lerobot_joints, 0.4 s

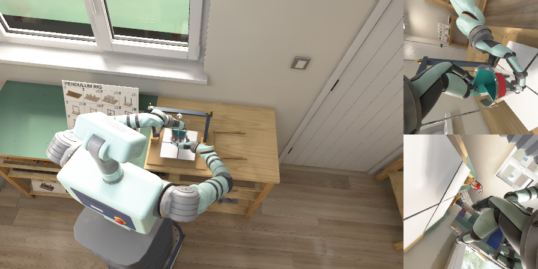R joints 44 27 -73 58 -26 48 -35, 487 3 135, 68 68 -27, -70 71 0, 66, tips 11 2 105, 19 80 107, 5 81 105. L joints 42 25 -51 95 48 -67 2, 499 8 215, 46 15 -87, -31 95 0, 0, tips 13 -35 104, 19 -43 105, 5 -43 105. Torso joints 410. Base. Camera -264 -364 1486, 51 16 -84, 41 -91 7
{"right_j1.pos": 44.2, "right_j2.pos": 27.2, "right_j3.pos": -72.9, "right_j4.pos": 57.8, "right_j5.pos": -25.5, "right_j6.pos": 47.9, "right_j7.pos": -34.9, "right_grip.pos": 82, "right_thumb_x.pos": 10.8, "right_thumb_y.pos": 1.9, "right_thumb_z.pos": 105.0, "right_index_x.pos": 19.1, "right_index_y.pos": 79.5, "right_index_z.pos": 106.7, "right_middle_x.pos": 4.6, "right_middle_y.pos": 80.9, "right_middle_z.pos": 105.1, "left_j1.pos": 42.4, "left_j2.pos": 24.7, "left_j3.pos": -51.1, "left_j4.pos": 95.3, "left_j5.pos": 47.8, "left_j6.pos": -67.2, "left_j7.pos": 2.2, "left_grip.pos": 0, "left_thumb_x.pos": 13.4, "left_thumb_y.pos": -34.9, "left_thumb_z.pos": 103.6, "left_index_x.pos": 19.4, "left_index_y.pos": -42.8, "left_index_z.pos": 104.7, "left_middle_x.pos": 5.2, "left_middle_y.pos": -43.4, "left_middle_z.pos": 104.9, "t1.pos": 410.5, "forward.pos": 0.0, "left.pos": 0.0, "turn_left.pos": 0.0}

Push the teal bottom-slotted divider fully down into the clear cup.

{"right_j1.pos": 43.8, "right_j2.pos": 26.6, "right_j3.pos": -72.9, "right_j4.pos": 56.8, "right_j5.pos": -25.8, "right_j6.pos": 48.1, "right_j7.pos": -35.5, "right_grip.pos": 63, "right_thumb_x.pos": 14.8, "right_thumb_y.pos": 43.9, "right_thumb_z.pos": 97.2, "right_index_x.pos": 19.0, "right_index_y.pos": 62.9, "right_index_z.pos": 107.8, "right_middle_x.pos": 5.1, "right_middle_y.pos": 56.2, "right_middle_z.pos": 101.3, "left_j1.pos": 42.9, "left_j2.pos": 24.7, "left_j3.pos": -50.8, "left_j4.pos": 95.6, "left_j5.pos": 48.3, "left_j6.pos": -67.9, "left_j7.pos": 2.6, "left_grip.pos": 0, "left_thumb_x.pos": 16.6, "left_thumb_y.pos": -68.7, "left_thumb_z.pos": 81.2, "left_index_x.pos": 15.2, "left_index_y.pos": -25.7, "left_index_z.pos": 94.8, "left_middle_x.pos": 3.5, "left_middle_y.pos": -26.0, "left_middle_z.pos": 93.4, "t1.pos": 410.5, "forward.pos": 0.0, "left.pos": -0.1, "turn_left.pos": 0.0}
